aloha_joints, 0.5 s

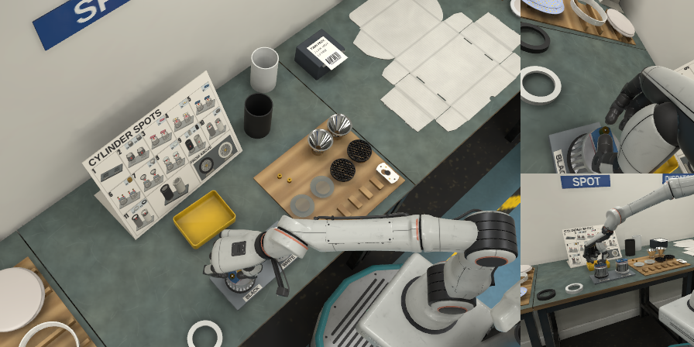R joints -35 0 110 -7 38 -15, 510 352 92, 0 -1 -100, 78 62 0, 7, tips 24 46 154, 25 87 157, 9 62 105, -14 57 94, -30 56 85. Torso joints 325. Base. Camera 214 678 1566, 26 -36 -89, -76 -65 4
[-0.616, 0.002, 1.928, -0.119, 0.659, -0.261, 0.05, 0.024, 0.046, 0.154, 0.025, 0.087, 0.157, 0.009, 0.062, 0.105, -0.014, 0.057, 0.094, -0.030, 0.056, 0.085, 0.325, 0.000, 0.000, 0.000]

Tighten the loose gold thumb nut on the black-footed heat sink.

[-0.532, 0.047, 1.891, 0.241, 0.746, -0.902, 0.05, 0.024, 0.045, 0.154, 0.025, 0.087, 0.156, 0.009, 0.062, 0.105, -0.014, 0.057, 0.094, -0.030, 0.055, 0.084, 0.325, 0.000, 0.000, 0.000]
